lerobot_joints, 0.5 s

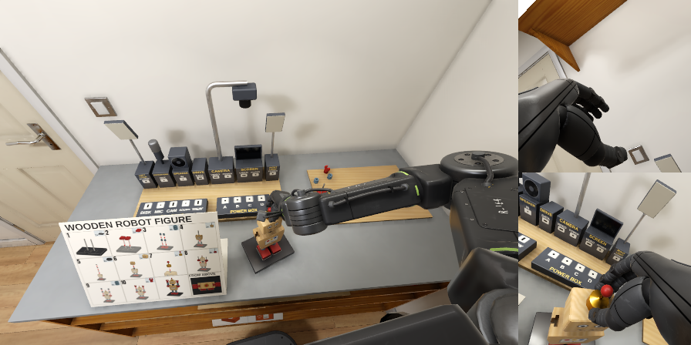R joints 72 51 -103 134 22 -75 114, 422 -114 1084, 6 25 -97, 98 -21 0, 20, tips 12 23 105, 20 56 106, 4 55 106, -9 35 47, -18 35 43. L joints 143 110 -117 137 48 -39 54, 461 362 1430, 78 -19 -59, -62 -13 -77, 50, tips 13 -8 104, 17 -71 106, 3 -70 105, -11 -71 102, -23 -72 92. Torso joints 931. Base. Head -12 48. Camera 130 -16 1600, 65 -14 -74, -21 -98 0
{"right_j1.pos": 72.3, "right_j2.pos": 51.4, "right_j3.pos": -103.2, "right_j4.pos": 134.3, "right_j5.pos": 22.2, "right_j6.pos": -75.4, "right_j7.pos": 113.6, "right_grip.pos": 25, "right_thumb_x.pos": 11.7, "right_thumb_y.pos": 22.6, "right_thumb_z.pos": 104.5, "right_index_x.pos": 20.0, "right_index_y.pos": 56.0, "right_index_z.pos": 106.1, "right_middle_x.pos": 4.3, "right_middle_y.pos": 54.6, "right_middle_z.pos": 105.7, "right_ring_x.pos": -8.5, "right_ring_y.pos": 35.4, "right_ring_z.pos": 46.7, "right_little_x.pos": -18.3, "right_little_y.pos": 34.9, "right_little_z.pos": 42.6, "left_j1.pos": 142.7, "left_j2.pos": 110.2, "left_j3.pos": -116.8, "left_j4.pos": 136.9, "left_j5.pos": 47.7, "left_j6.pos": -39.4, "left_j7.pos": 54.1, "left_grip.pos": 61, "left_thumb_x.pos": 12.5, "left_thumb_y.pos": -8.1, "left_thumb_z.pos": 104.3, "left_index_x.pos": 17.4, "left_index_y.pos": -70.7, "left_index_z.pos": 105.6, "left_middle_x.pos": 3.2, "left_middle_y.pos": -69.8, "left_middle_z.pos": 104.8, "left_ring_x.pos": -10.6, "left_ring_y.pos": -70.7, "left_ring_z.pos": 102.2, "left_little_x.pos": -23.1, "left_little_y.pos": -72.0, "left_little_z.pos": 91.7, "t1.pos": 931.1, "forward.pos": 0.0, "left.pos": 0.0, "turn_left.pos": 0.0, "pan.pos": -12.4, "tilt.pos": 48.0}

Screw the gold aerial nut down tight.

{"right_j1.pos": 87.3, "right_j2.pos": 58.0, "right_j3.pos": -115.8, "right_j4.pos": 125.4, "right_j5.pos": 46.2, "right_j6.pos": -33.8, "right_j7.pos": 62.7, "right_grip.pos": 35, "right_thumb_x.pos": 11.8, "right_thumb_y.pos": 19.1, "right_thumb_z.pos": 104.4, "right_index_x.pos": 20.0, "right_index_y.pos": 59.9, "right_index_z.pos": 105.7, "right_middle_x.pos": 4.3, "right_middle_y.pos": 58.7, "right_middle_z.pos": 105.2, "right_ring_x.pos": -8.7, "right_ring_y.pos": 35.2, "right_ring_z.pos": 46.9, "right_little_x.pos": -17.9, "right_little_y.pos": 34.9, "right_little_z.pos": 42.5, "left_j1.pos": 142.7, "left_j2.pos": 110.1, "left_j3.pos": -116.7, "left_j4.pos": 136.8, "left_j5.pos": 47.9, "left_j6.pos": -39.4, "left_j7.pos": 54.1, "left_grip.pos": 62, "left_thumb_x.pos": 12.5, "left_thumb_y.pos": -8.2, "left_thumb_z.pos": 104.2, "left_index_x.pos": 17.9, "left_index_y.pos": -70.8, "left_index_z.pos": 105.6, "left_middle_x.pos": 3.2, "left_middle_y.pos": -70.3, "left_middle_z.pos": 105.3, "left_ring_x.pos": -10.6, "left_ring_y.pos": -71.0, "left_ring_z.pos": 102.2, "left_little_x.pos": -23.2, "left_little_y.pos": -72.0, "left_little_z.pos": 91.8, "t1.pos": 930.2, "forward.pos": 0.0, "left.pos": -0.1, "turn_left.pos": 0.0, "pan.pos": -12.4, "tilt.pos": 48.0}
